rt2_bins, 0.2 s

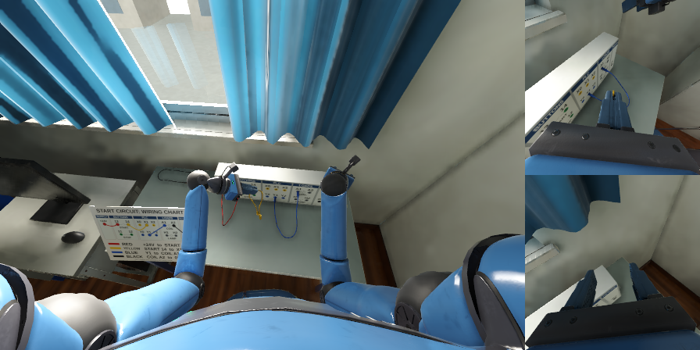R 553 -358 345, 63 -52 -58, -64 -77 0, 60. L 510 12 317, 17 -81 -57, -98 -20 0, 3. Base. Camera 106 -4 939, 61 -3 -79, -5 -100 0

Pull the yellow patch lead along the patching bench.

0 128 128 128 128 128 128 93 133 124 127 128 128 123 255 128 128 128
